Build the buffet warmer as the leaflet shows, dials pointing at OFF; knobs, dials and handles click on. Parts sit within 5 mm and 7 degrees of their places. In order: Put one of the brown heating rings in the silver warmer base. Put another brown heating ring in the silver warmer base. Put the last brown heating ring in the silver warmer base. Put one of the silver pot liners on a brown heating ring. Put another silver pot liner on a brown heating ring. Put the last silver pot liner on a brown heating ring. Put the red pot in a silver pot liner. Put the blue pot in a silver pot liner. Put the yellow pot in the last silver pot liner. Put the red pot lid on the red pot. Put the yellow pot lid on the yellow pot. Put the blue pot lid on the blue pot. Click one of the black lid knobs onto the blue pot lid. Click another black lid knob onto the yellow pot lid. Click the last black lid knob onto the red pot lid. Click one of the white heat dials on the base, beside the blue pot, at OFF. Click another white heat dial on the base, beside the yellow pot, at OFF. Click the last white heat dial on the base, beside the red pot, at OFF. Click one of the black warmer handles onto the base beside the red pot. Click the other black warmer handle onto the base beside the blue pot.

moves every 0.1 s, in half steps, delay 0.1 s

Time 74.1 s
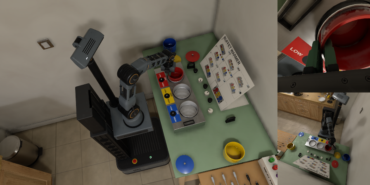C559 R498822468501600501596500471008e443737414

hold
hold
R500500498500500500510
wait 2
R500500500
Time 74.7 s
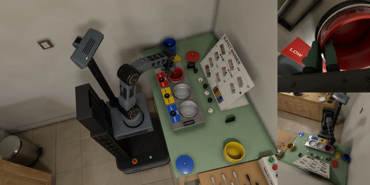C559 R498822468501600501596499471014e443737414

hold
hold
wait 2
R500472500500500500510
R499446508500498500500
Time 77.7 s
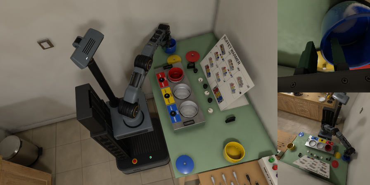C559 R495831537500600500574500568028e458775461

hold
R500500500500500500482
hold
hold
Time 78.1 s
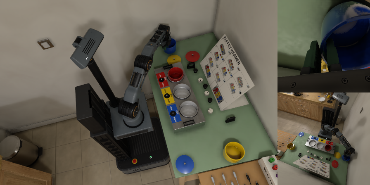C559 R495831537500600500574500568009e458775461

hold
hold
hold
R501476496
R502448488
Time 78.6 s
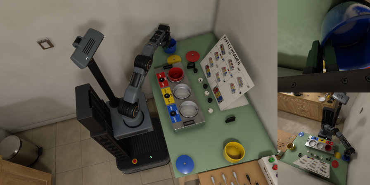C559 R495831537500600500574500568008e458775461

R508430455502502500500
R511422420
R513420401500504498500
R513424401500504498500
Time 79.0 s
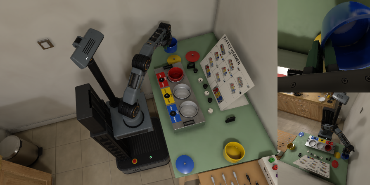C559 R497816524499600500574500567008e456763453

R514432397500504500500
R517440389500504500500
R516452383500504500500
R516466383500504498500
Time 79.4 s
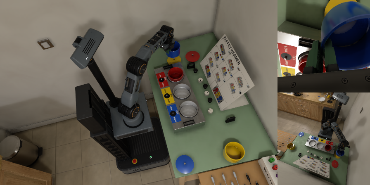C559 R500803501499600500577501564008e452747435

R518480378500504498500
R517492375500504500500
R517496375500504500500
R517496376500504498500
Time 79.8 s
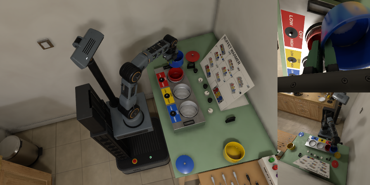C559 R503800475499600500579501562008e445738418

R517496376500504498500
R517498376
R519498376500504498500
R519498376500504498500
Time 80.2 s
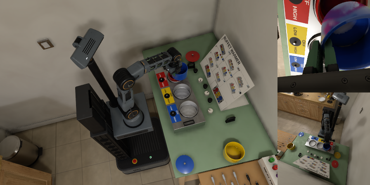C559 R507800448499600500580501560008e437735406

R517500376500504500500
R517502376500504500500
R519506376500504498500
R517512376
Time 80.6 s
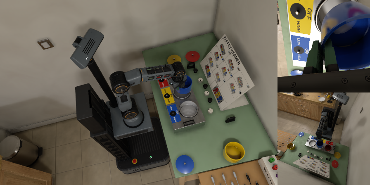C559 R511801421499600500582501557008e431734400

R518516378500504498500
R517518387
R514516407
R511510434498502500500
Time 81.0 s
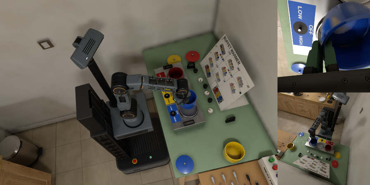C559 R514804396499600500583500555008e432734399

R507504465
hold
hold
R500498500502500498500
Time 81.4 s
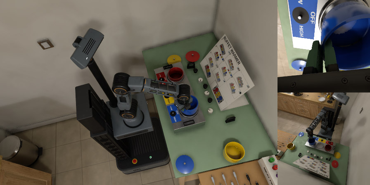C559 R515806389499600499584501554008e435734398

hold
hold
R502500500
R502510500
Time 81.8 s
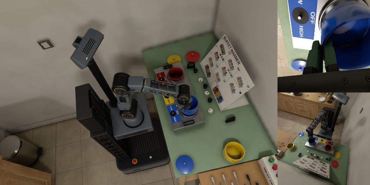C559 R515806389499600500584501554008e434734398

R502524500
R500534500
R500536500
R500536500
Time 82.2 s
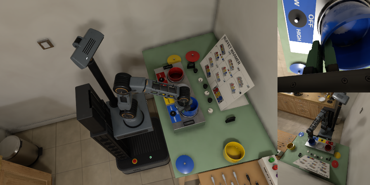C559 R515812389499600500584501554008e436734398

R500536500
R500532500
R498526500
R498518500
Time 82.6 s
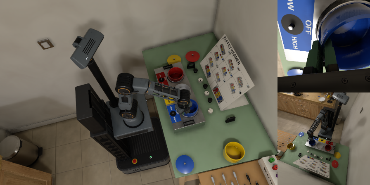C559 R516820389499600500584501554008e439735398

R500514500
hold
hold
hold
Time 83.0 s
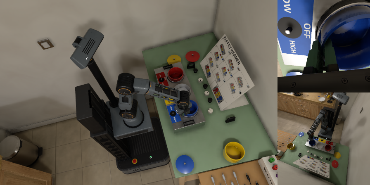C559 R516822389500600500584500554008e440735398

R500502500500500502510
hold
hold
hold
hold
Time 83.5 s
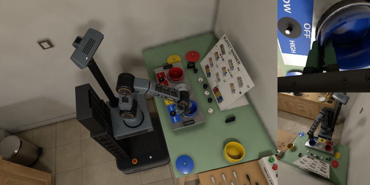C559 R516822389500600500584500555012e440735398

hold
hold
hold
R500472500500500500510
R505446495498502498500
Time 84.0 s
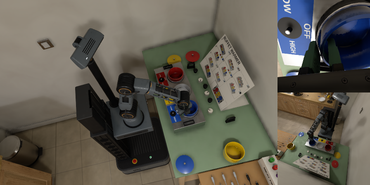C559 R515822389499600500584501554018e441735398

R529452464493508495500
R559472429489516493500
R577488411485522494500
R580492406483522492500
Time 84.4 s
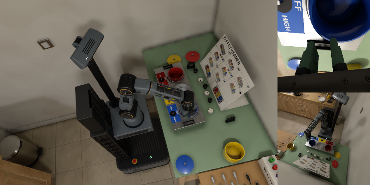C559 R524813379503600494588500547028e442735397

R582494404483522492500
R581496402483522492500
R581500402481522493500
R580504404481522493500
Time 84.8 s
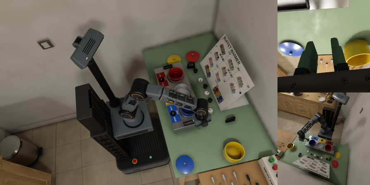C559 R542812358506598481595500532028e458741391

R580516404481522495500
R580524404481522495500
R578530407481520497500
R571532414481520497500
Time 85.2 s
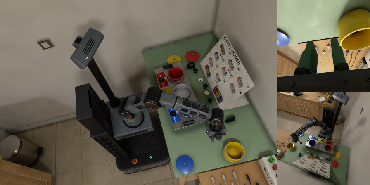C559 R559815338505594467599500516028e475752383

R557530432484516498500
R542520450488510498500
R522510473494506497500
R507504491498502498500
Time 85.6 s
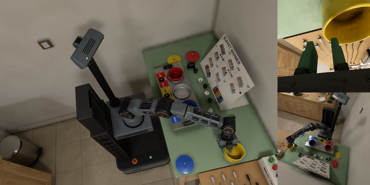C559 R570820324502591458600500505028e489770376

hold
hold
R502512502
R502524502
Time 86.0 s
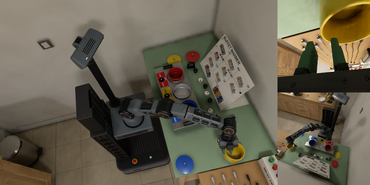C559 R570820324502590458600500505028e490772375

R502530500
R500528500500500500490
R498526500
R498524500
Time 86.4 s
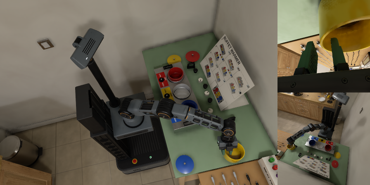C559 R570827324502591458600500505028e491773375

R500514500
hold
R500500500
R500500500500500500482
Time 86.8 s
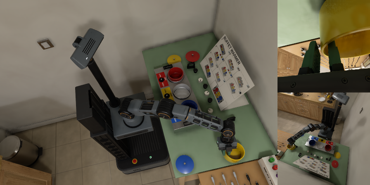C559 R570829324502590457600500505018e491773375

hold
R500500500
hold
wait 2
R499474504
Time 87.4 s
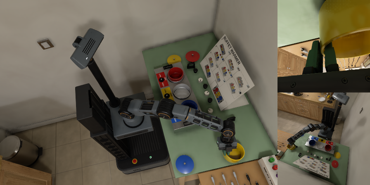C559 R570829324502590457600500505008e491773375

R494446513
R475422540
R457414568
R449410586
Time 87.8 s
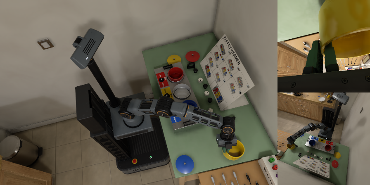C559 R568820328502591458600500505008e488767377

R447414588
R444422592
R441432597
R437448603
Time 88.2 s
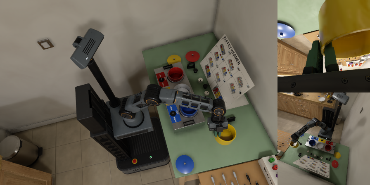C559 R556802347502590457600500505008e473750388

R434466608
R433482612
R431492612
R431496612
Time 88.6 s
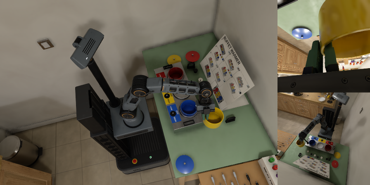C559 R542795370502590457600500505008e457740397

R431498612
R431498614
R431498614
R431498614
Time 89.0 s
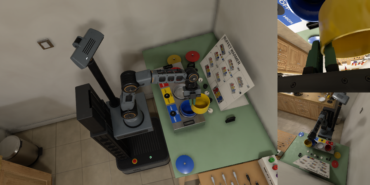C559 R527794394502590457600500505008e444736402

R433500612
R434514608
R439528599
R455540573
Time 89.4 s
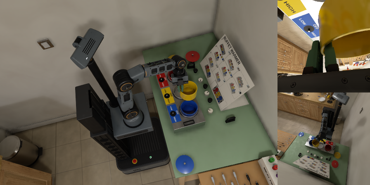C559 R512795418503591458600500505008e436734403

R474542544500500500500
R487528520
R495510507
hold
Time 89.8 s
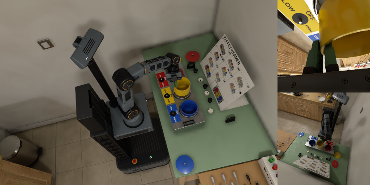C559 R505803429502590457600500505008e437735405

hold
hold
R502510500
R502524500
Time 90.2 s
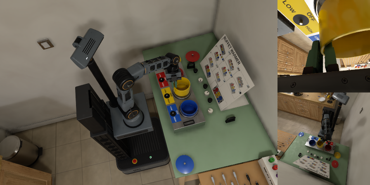C559 R505804429502591458600500505008e437735405

R500534500
R500536500
R500536500
R500536500
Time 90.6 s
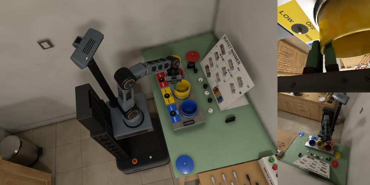C559 R506812429502591458600500505008e439735407

R498532500
R498526500
R500520500
R502514500
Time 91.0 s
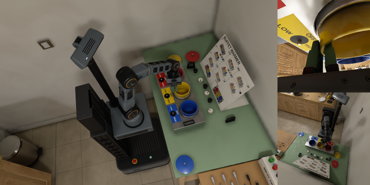C559 R505819429502591458600500505008e441736408

R500506500
hold
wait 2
R500500500500500500510
hold
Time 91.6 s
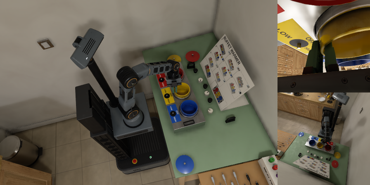C559 R505820429502591458600500505008e442736409

hold
hold
hold
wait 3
R500472500500500500516
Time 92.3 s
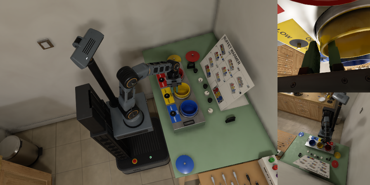C559 R505820429502591458600500505018e442736409

R505446507502502500500
R520456546512512500500
R540482587522524501500
R554498612526530498500
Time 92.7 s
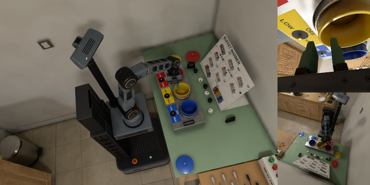C559 R507812433501592461600500501031e442736409

R555502618528532496500
R555504620527532494500
R557504619527532494500
R559502619527532492500
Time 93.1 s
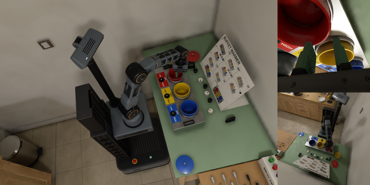C559 R519812458496598481598500478034e455742419

R559504619529532490500
R559512619527532488500
R559520619526532486500
R558534617526532484500
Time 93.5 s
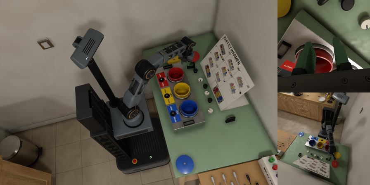C559 R531813484500600501590500456034e466752431

R556544611524532483500
R555554606524530481500
R552556596522528481500
R541548577518524483500
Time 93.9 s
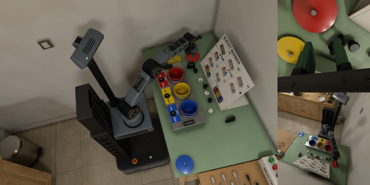C559 R543822508514598517577500437034e474767442

R530536556513518488500
R516518530507510493500
hold
hold
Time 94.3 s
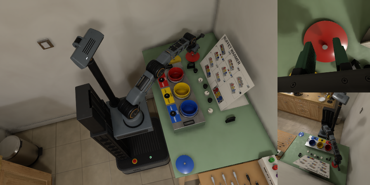C559 R549830520524594523568500427034e477779449

R500500500
R500504500
R500520500
R500534500500500500488
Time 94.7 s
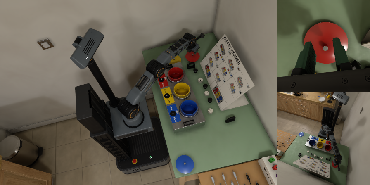C559 R550830520525594523568500427034e477778449

R500540502
R500534500
R500520500
hold
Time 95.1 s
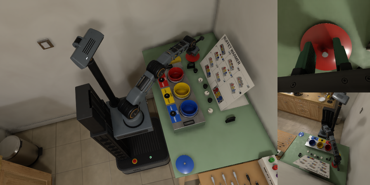C559 R550837521525594523568500427034e478780450

R500500500
R500500500500500500478
hold
hold
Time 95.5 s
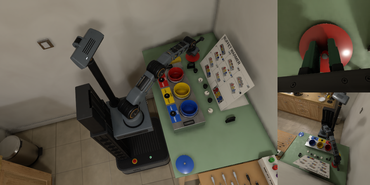C559 R550838521525594523568500427013e478780450

hold
hold
hold
R497472496
R492446489
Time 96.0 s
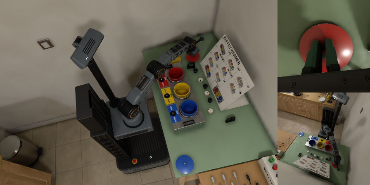C559 R550838521525594523568500427011e478780450

R475426463
R457420437
R447414422
R444414419500500500500
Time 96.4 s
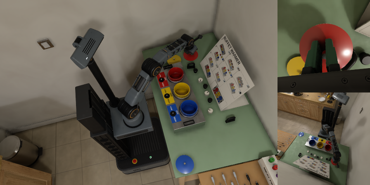C559 R543822511525594524568500427011e472765443

R444416419
R442420417
R437442410
R434466402
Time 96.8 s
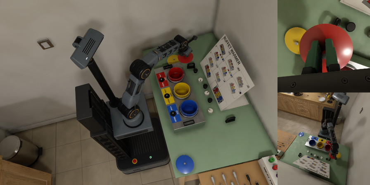C559 R531805493526594524568500427011e458746427

R432494398
R434516402
R447526424
R462526447
